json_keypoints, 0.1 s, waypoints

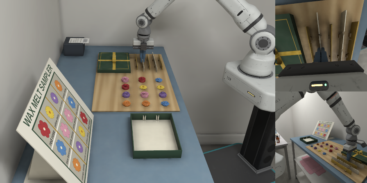R 464 -422 33, -1 0 -100, -94 34 1, 1. Base. Camera 1107 925 721, -36 -78 -51, -92 40 4
{"arm": {"points": [465.6, -421.9, 153.3, 474.4, -425.1, 33.2, 454.4, -418.0, 33.4]}, "base": [0.0, 0.0, 0.000]}

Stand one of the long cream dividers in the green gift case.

{"arm": {"points": [469.2, -412.5, 188.0, 477.8, -415.6, 67.9, 458.6, -408.7, 68.1]}, "base": [-0.8, 0.0, 0.000]}
